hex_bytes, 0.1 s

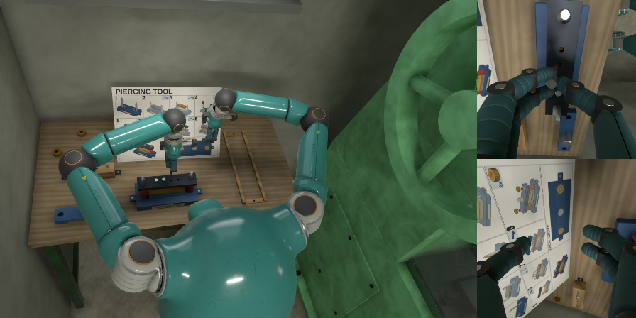R 58 1013 950, -19 94 28, 21 32 -92, 60, tips 0 -39 145, 12 38 147, -12 38 146. L -50 1036 776, 1 100 1, 24 0 -97, 0, tips 0 8 145, 12 -11 147, -12 -9 147. Base. Camera 1216, 14 77 63, 98 -18 0

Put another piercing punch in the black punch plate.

80080080080080080083C8008008008008008008008008007FB82C80C83D810801FF0800800800800800800800800800800800800
